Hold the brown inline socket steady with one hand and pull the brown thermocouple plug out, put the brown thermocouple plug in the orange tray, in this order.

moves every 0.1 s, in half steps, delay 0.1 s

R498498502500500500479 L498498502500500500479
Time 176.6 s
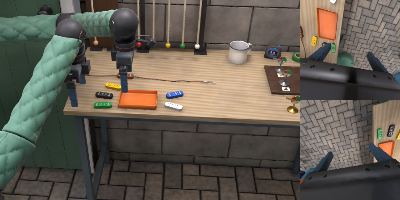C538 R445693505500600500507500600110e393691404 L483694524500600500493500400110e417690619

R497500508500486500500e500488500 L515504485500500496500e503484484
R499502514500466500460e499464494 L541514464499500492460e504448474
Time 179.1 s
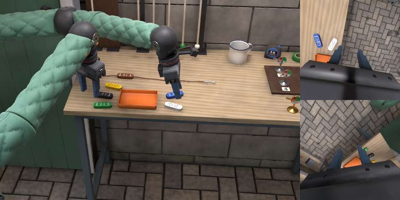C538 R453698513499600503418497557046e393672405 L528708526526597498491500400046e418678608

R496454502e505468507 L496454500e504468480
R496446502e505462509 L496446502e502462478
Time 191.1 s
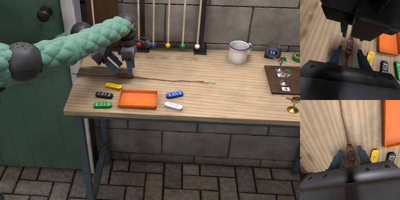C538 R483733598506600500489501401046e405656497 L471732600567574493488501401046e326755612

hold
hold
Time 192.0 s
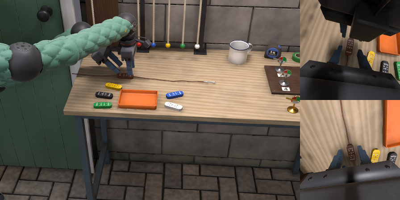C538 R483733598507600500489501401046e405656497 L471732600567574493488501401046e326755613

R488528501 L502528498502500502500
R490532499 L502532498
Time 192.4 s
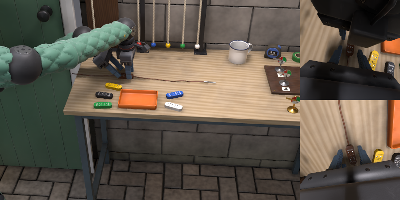C538 R482740599506600500488501401046e404660498 L472739600566575493488501401046e324756613

R496510500 L498510498
R496504500
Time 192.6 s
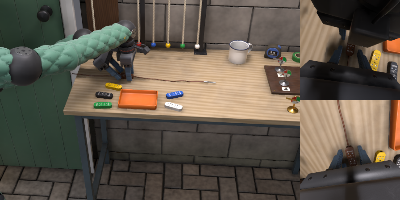C538 R482742599506600500488501401046e404661498 L472740600566575493488501401046e323756612

hold
hold
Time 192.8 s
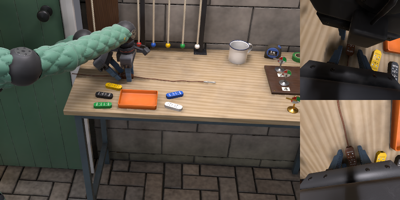C538 R481742599506600500488501401046e403661498 L472740600566575493488501401046e323756612

R498496498500500500460 L498496500500500500460
R498496498500500500460 L498496500500500500460
R496496498500500500460 L498496498500500500460
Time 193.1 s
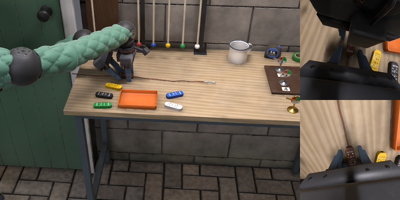C538 R482742599506600500488501401046e403661499 L472740600566575493488501401046e323756612

R496496498500500500460 L498496498500500500462
hold
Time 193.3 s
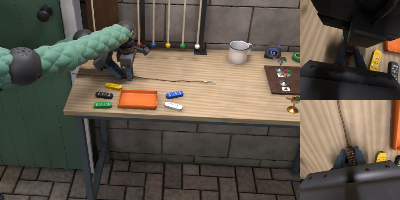C538 R481742599506600500488501401024e403661498 L472740600566575493488501401024e323756612

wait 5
L498498500
R496496498
hold
hold
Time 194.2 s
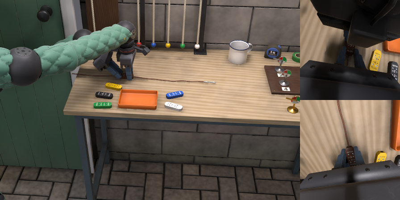C538 R481742599506600500488501401024e403661498 L472740600566575493488501401024e323756613

L492498501
L486496501
L480496502
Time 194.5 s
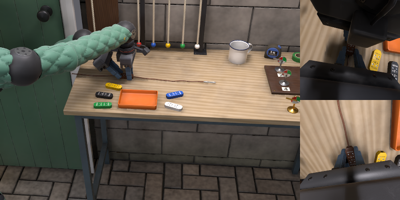C538 R481742599506600500488501401024e403661498 L471740600566575493488501401024e322756613

L474496502
L468494501
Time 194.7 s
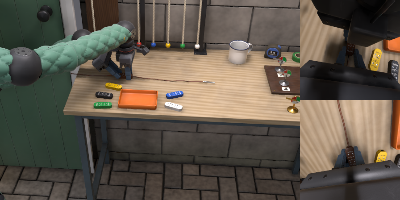C538 R480742599505600500488501401024e403661498 L470740600566574493488501401024e321757613

L468494501
L480494502
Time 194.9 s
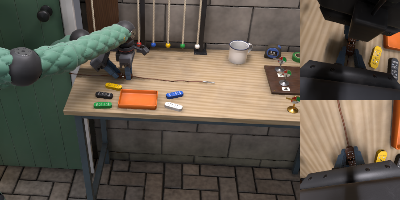C538 R481742599506600500488501401024e403661498 L466740601566575493488501401024e318757614

L494496499
hold
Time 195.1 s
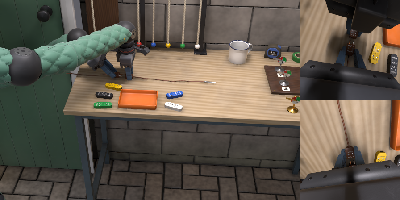C538 R481742599506600500488501401024e403661498 L465740601566575493488501401024e318758614

hold
R496496500500500500522
hold
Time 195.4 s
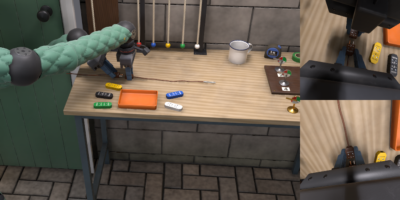C538 R481742599506600500488501401024e403661498 L465740601566575493488501401024e318758614

hold
hold
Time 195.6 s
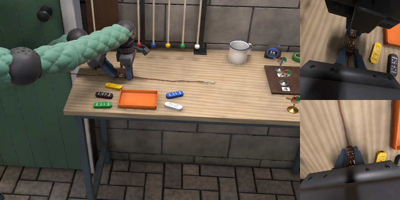C538 R481742599506600500488501401041e403661499 L465740601566575493488501401024e318758614

R498494498
R498484496 L498494498
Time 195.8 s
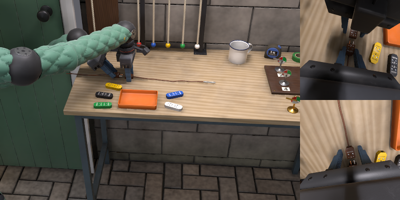C538 R481742599506600500488501401046e403661499 L465740601566575493488501401024e318758614

R498470496 L498490496
R501448490e504474502 L503476488
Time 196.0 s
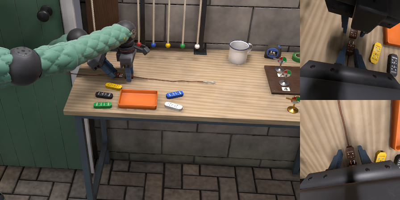C538 R481740599506600500488501401046e404660498 L465740601566575493488501401024e318757614

R504430480 L510464481
R509422465 L519454468
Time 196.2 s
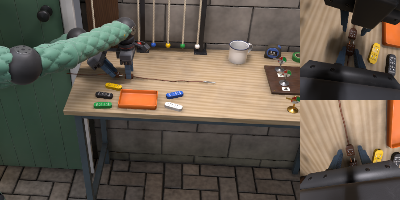C538 R482734598506600500488501401046e406655494 L466737599566575493488501401024e321757613

R514422451500500500500 L528450454
R519428439 L537454443
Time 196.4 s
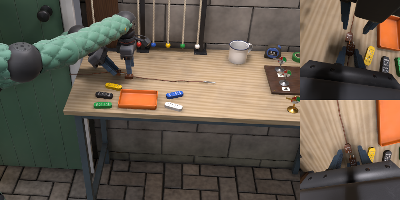C538 R483726593507600500488501401046e407651489 L469732595566575493488501401024e327755610

R520436434 L542462435500502500500
R521440424e508474453 L545472428
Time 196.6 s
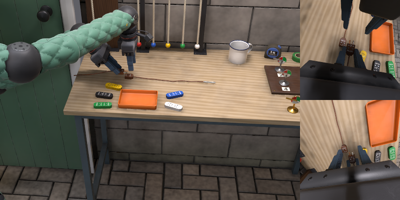C538 R486719587507600500488501401046e409648482 L473728589566575493488501401024e333754606

R520444415e509474449 L549478428
R520446409e505478442 L549486422
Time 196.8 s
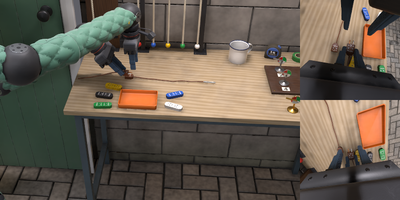C538 R488713578507600500488501401046e410644474 L479726582565575492488501401024e339752602

R518452407e501484440 L549496424
R514452407e499486440 L544508430500502498500
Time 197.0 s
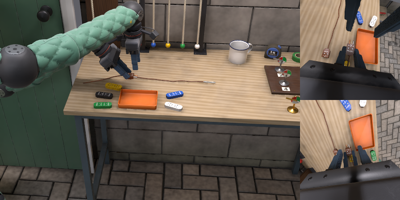C538 R491708568507600500488501401046e410641465 L484725573565575492488501401024e344750596

R510452409e496486437 L540518437
R504456412e497486444 L535530447
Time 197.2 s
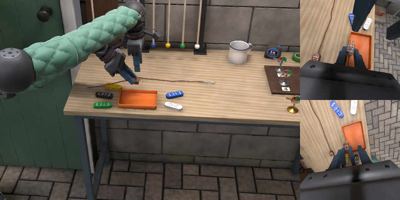C538 R492703558507600500488501401046e410639457 L489727566566575492487501401024e347748593

R499456418 L528540456
R494460433 L517542469
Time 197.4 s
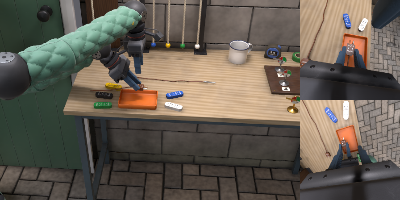C538 R493698549507600500488501401046e409636449 L493731560566575492487501401024e348748590

R491466449 L510538481
R491478467 L503528492
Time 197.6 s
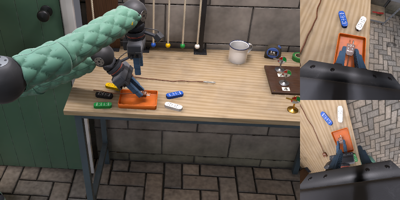C538 R493694542507600500488501401046e408635443 L495736557566575492487501401024e347748589

R492486481 L498518498
R495492491 L498506500
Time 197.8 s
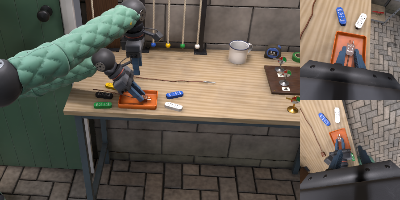C538 R492693539507600500488501401046e407635441 L496739557566575492487501401024e347748589

hold
hold
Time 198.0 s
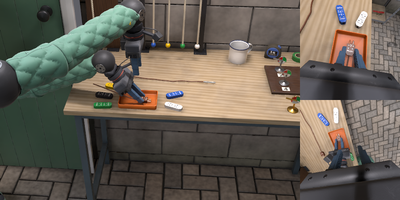C538 R492692538506600500488501401046e407635440 L496739557566575492487501401024e346748589

hold
L498498500
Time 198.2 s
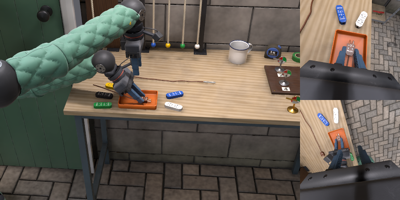C538 R492692539506600500488501401046e407635440 L496739557566575492487501401024e347748589

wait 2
R498498502
hold
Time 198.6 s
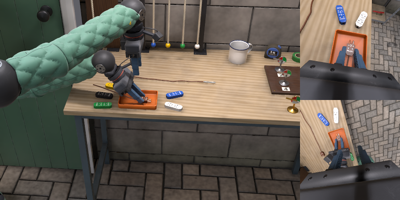C538 R492692539506600500488501401046e407635441 L496739557566575492487501401024e346748589

hold
hold
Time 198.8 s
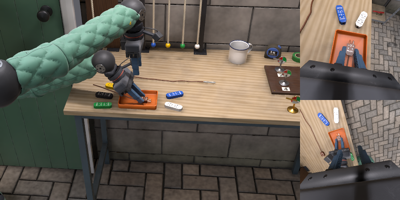C538 R492692539506600500488501401046e407635441 L496739557566575492487501401024e346748589

L498498500500500500518
hold
hold
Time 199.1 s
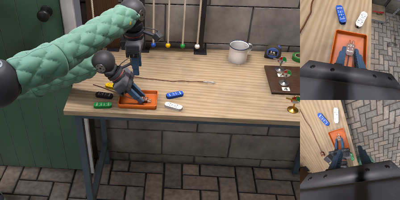C538 R492692539506600500488501401046e407635441 L496740557566575492487501401038e346749589

hold
L496474500
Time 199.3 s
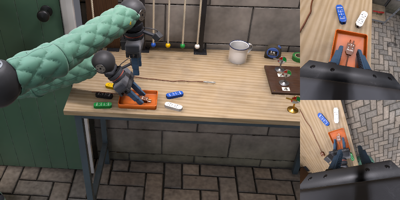C538 R492693539506600500488501401046e407635441 L496740557566575492487501401042e346749589

L494436499
L490408501
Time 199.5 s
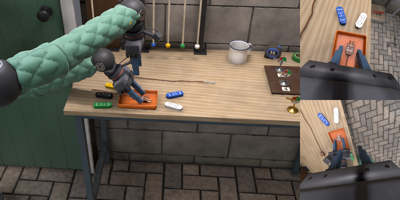C538 R492692539506600500488501401046e407635441 L495734557566575492487501401042e348748589

L482398500
L482422500
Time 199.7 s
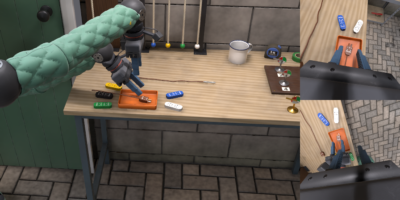C538 R492692539506600500488501401046e407635441 L493723557566575492487501401042e351746588

L490464501
hold
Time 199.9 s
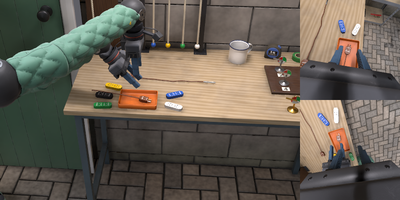C538 R492692539506600500488501401046e407635441 L492718557566575492487501401042e353745588

L498496500
hold
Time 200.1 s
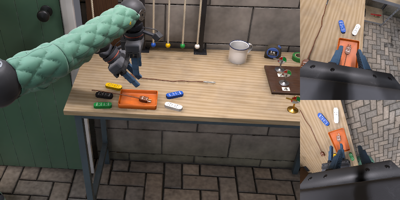C538 R492692539506600500488501401046e407635441 L492718557566575492487501401042e353745588

hold
hold
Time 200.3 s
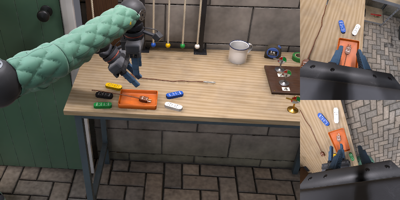C538 R492692539506600500488501401046e407635441 L492718557566575492487501401042e353745588

hold
hold
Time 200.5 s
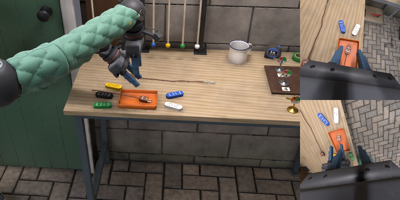C538 R492692539506600500488501401046e407635441 L492718557566575492487501401042e353745588

hold
hold
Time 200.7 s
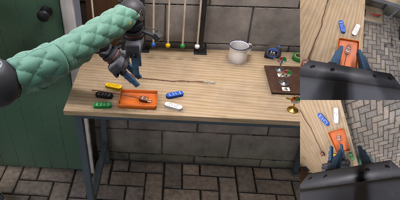C538 R492692539506600500488501401046e407635441 L492718557566575492487501401042e353745588

done
